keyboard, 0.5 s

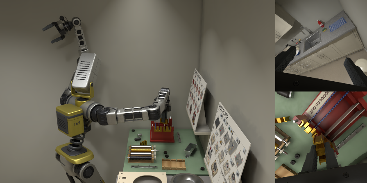R 180 778 1867, -1 100 0, 59 1 81, 17. L -602 181 1932, -89 42 -20, 21 75 63, 110. Base. Camera 1806, 0 29 96, 100 1 0

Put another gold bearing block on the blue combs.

R> a31 f3 w122 q27 x17
